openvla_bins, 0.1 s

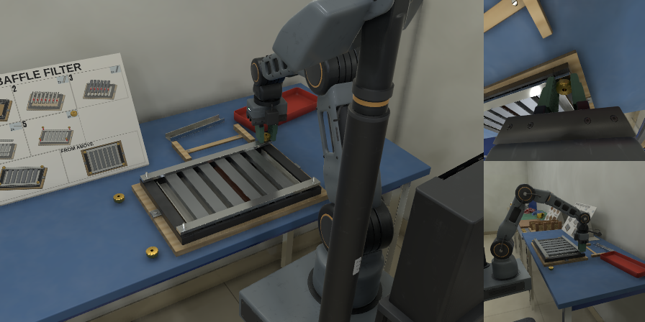R 65 -70 1391, 0 83 55, 95 -17 26, 23. Base. Camera 766, 1 -83 -56

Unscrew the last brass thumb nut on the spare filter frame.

128 128 128 128 92 105 0 128 128 128
